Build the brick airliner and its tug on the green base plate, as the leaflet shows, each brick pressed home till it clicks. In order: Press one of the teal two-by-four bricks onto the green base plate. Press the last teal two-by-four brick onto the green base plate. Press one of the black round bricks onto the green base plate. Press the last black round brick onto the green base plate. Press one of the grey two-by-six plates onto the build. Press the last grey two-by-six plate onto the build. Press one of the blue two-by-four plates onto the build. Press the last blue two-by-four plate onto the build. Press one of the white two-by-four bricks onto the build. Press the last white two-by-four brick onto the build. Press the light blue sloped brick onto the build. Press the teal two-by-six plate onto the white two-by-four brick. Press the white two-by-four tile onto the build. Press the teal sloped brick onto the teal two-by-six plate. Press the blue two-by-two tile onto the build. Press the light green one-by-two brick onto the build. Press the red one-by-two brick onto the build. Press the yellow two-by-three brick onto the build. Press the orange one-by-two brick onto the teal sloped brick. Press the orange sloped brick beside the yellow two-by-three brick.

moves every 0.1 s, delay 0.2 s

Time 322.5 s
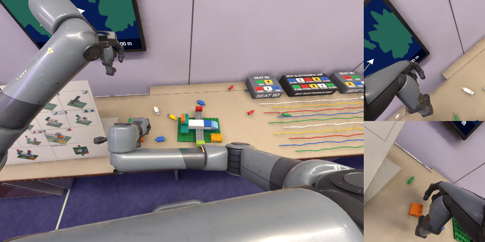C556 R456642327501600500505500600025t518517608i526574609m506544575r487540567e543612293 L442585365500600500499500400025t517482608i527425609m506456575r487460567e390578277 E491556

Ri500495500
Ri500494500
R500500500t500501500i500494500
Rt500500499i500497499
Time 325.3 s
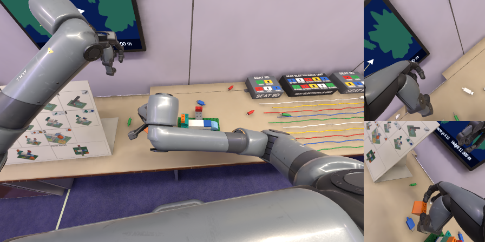C556 R471621327501600499439501580015t517524608i526566609m506545563r487542557e568605300 L442585365500600500499500400025t517482608i527425609m506456575r487460567e390578277 E491556

R528500505499469499500
R531500500500470499500
R532500495500470500500
R532500492499469500500
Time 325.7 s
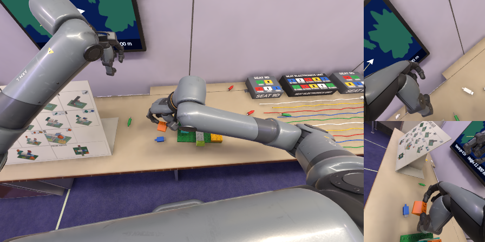C556 R483620330502600499410502543015t517524608i526566609m506545563r487542557e586597299 L442585364500600500499500400025t517482608i527425609m506456575r487460567e390578277 E491556

R531500493499469499500
R530500496499469499500
R529501499499469499500
R528501500499469499500
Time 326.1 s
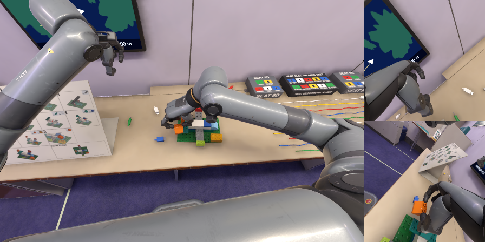C556 R497620327502600500400502499015t517524608i526566609m506545563r487542557e600587296 L442585365500600500499500400025t517482608i527425609m506456575r487460567e390578277 E491556

R528500500499469498500
R530500500499469498500
R531501500499469499500
R532502500500469499500
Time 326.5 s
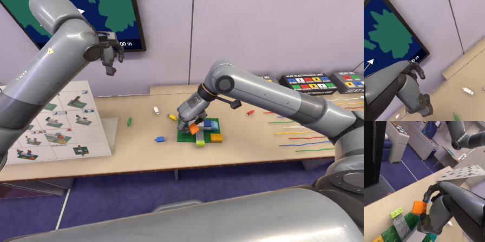C556 R509620327503600502411503454015t517524608i526566609m506545563r487542557e604580296 L442585365500600500499500400025t517482608i527425609m506456575r487460567e390578277 E491556

R533504499500469498500
R536507499500468498500
R537511500500469498500
R532521500500470498500
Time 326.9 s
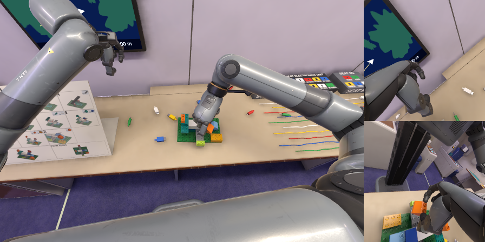C556 R523621327502600504442504419015t517524608i526566609m506545563r487542557e605577297 L442585365500600500499500400025t517482608i527425609m506456575r487460567e390578277 E491556

R525530500499473498500
R514529500500483498500
R505522500
R501512499500499499500
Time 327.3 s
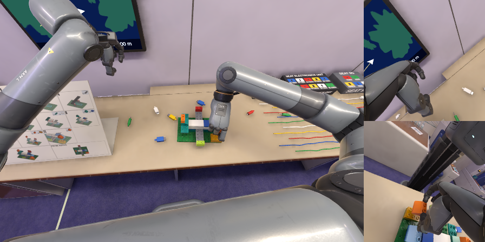C556 R535631327501600504479504402015t517524608i526566609m506545563r487542557e606577297 L442585365500600500499500400025t517482608i527425609m506456575r487460567e390578277 E491556

hold
hold
Rt504519492r500501500
hold
hold
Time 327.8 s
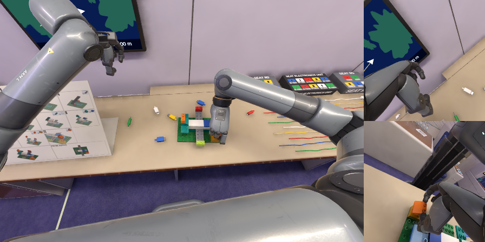C556 R536635327502600504481505402015t517524608i526566609m506545563r487542557e605579296 L442585365500600500499500400025t517482608i527425609m506456575r487460567e390578277 E491556

R497504501501504502500
R495508502501508503500
R497509502500507502500
R499507501
